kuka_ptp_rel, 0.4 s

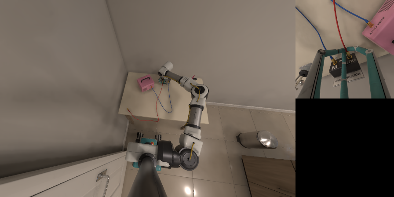R joints 101 18 -115 72 100 -69 16, 730 -99 121, 10 0 -99, 81 58 8, 3, tips 0 -3 198, 12 7 199, -6 0 199. Torso joints 371. Camera 62 2 1074, 43 5 -90, 11 -99 0

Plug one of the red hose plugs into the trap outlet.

PTP_REL {A1 0.67, A2 1.86, A3 -1.91, A4 5.05, A5 -6.88, A6 5.59, A7 5.68}
GRIP(31.6)
SET_thumb({thumb_x 0.0, thumb_y 7.8, thumb_z -4.3})
SET_index({index_x -9.0, index_y -4.6, index_z -5.9})
SET_middle({middle_x 7.7, middle_y -4.7, middle_z -6.2})
